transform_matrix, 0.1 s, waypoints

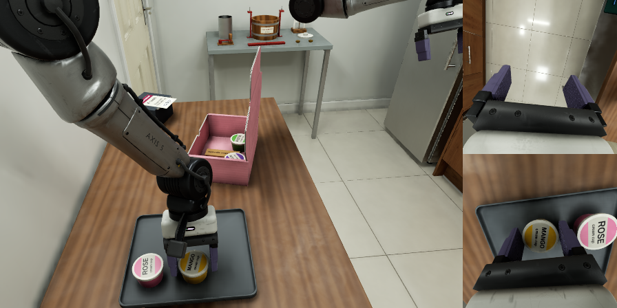R 64 -432 889, 17 -28 -95, -85 -52 0, 63. L 451 219 1140, 33 -30 -89, -86 -49 -15, 94. Base. Camera 284 -740 1401, -34 74 -58, 92 40 -1
right matrix: 0.497 -0.851 0.169 0.064 -0.804 -0.525 -0.279 -0.432 0.326 0.002 -0.945 0.889; gripper: 0.063
left matrix: 0.389 -0.860 0.331 0.451 -0.819 -0.487 -0.303 0.219 0.422 -0.153 -0.893 1.140; gripper: 0.094
base: 0.000 0.000 0.000

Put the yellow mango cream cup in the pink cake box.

right matrix: 0.498 -0.851 0.168 0.064 -0.804 -0.525 -0.278 -0.432 0.325 0.003 -0.946 0.889; gripper: 0.057
left matrix: 0.392 -0.858 0.334 0.451 -0.817 -0.491 -0.304 0.219 0.424 -0.153 -0.892 1.140
